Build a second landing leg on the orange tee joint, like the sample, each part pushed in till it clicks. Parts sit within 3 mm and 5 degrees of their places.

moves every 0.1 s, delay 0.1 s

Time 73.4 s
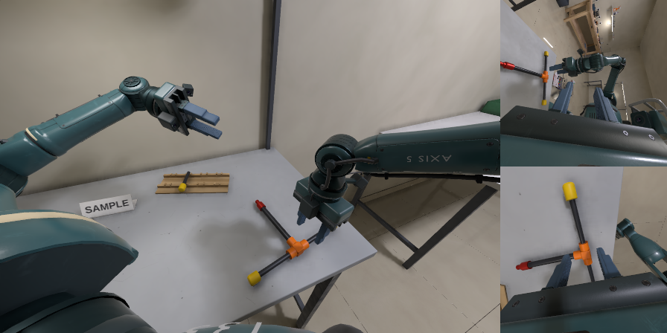C536 R536590314497600498551500414049e591509268 L483539340589525462503413451040e389546305

R500482501
R500492501
R500498500
hold
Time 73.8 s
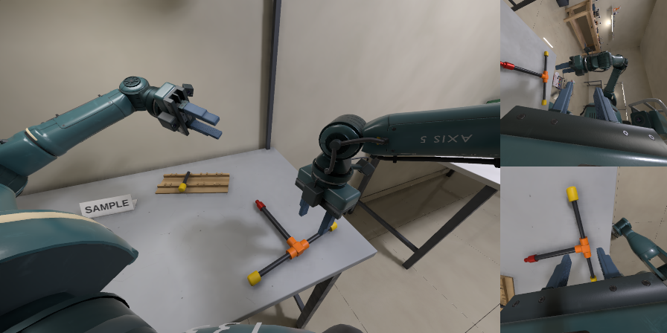C536 R536585314497600498551500414049e591507267 L483539340589525462503413451040e389546305

hold
hold
hold
hold
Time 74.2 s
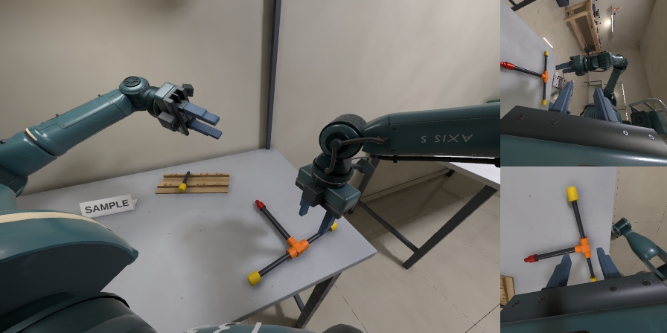C536 R536585314497600498551500414049e591507267 L483539340589525462503413451040e389546305

hold
hold
hold
hold
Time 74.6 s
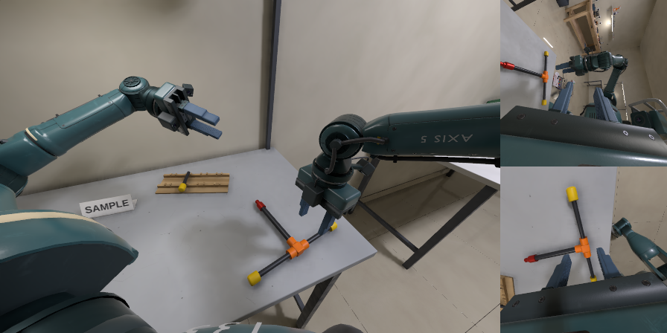C536 R536585314497600498551500414049e591507267 L483539340589525462503413451040e389546305

done
